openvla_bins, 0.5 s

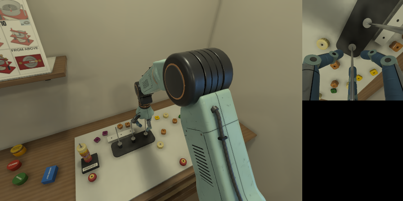R -33 143 739, -1 79 62, -44 -55 71, 40, tips 0 -30 147, 23 14 147, -23 13 146. Base. Camera 695, 0 -79 -61

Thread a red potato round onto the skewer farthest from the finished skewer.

145 71 80 128 128 128 115 128 127 128 129 128 128 127 129 128 128 128 128
